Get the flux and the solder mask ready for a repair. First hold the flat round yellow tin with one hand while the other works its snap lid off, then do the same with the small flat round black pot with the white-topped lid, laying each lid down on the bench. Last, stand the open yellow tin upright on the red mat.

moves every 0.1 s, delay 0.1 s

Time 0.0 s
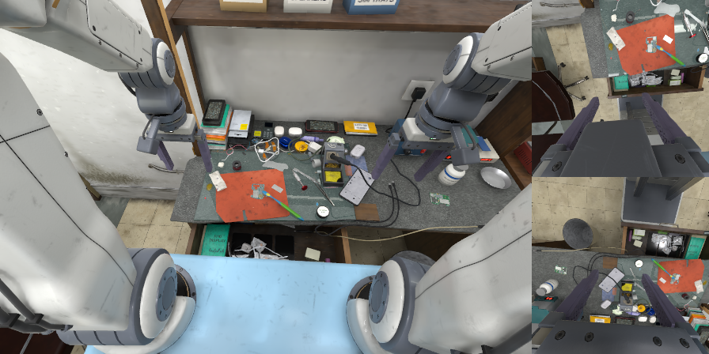C555 R570606328500600500400500505080e552501270 L456612337500600500600500495080e456501280

hold
R500502500 L500502500
R500507500e500507500 L500507500e500507500
R500515500e500515500 L500515500e500515500
R500523500e500523500 L500523500e500523500
R500530500e501527502 L500530500e500527502
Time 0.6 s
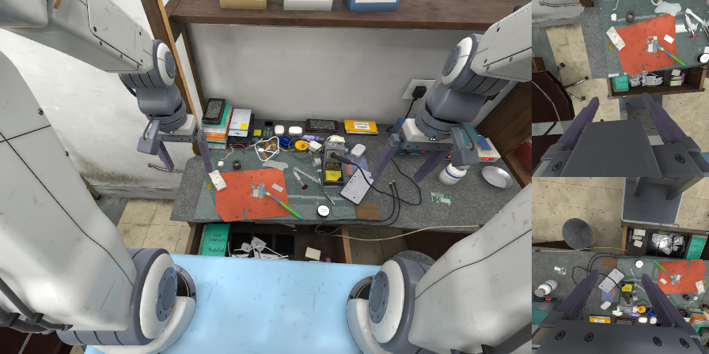C555 R570607328500600500400500505080e552501270 L456613337500600500600500495080e456501280

R500533500e501529503 L500533500e500529504
R500533500e501529502 L500533500e500529503
R500531500e500529501 L500531500e500529501
R500529500e500529500 L500529500e500529500
